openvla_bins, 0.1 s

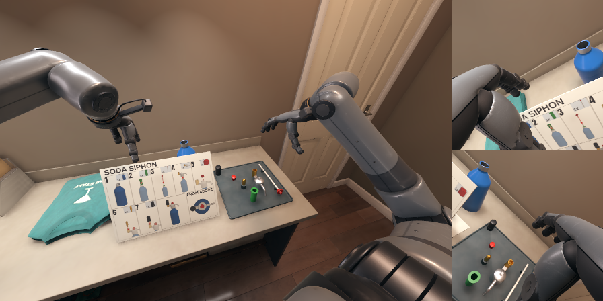R 193 -31 536, -3 82 57, -48 -51 71, 96, tips 17 -34 109, 31 127 110, 6 128 111, -20 128 107. L -287 -9 471, 0 82 58, 48 51 -72, 96, tips 17 13 122, 29 -106 123, 6 -107 125, -13 -40 67. Base. Head -29 35. Camera 649, 0 -82 -58

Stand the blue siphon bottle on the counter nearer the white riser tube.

115 128 141 121 120 140 255 128 132 129 128 127 128 128 128 127 128 128 128 128 128 128 128 128 128 255 128 128 128 128 128 128 128 128 128 128 128 128 128 128 128 128 128
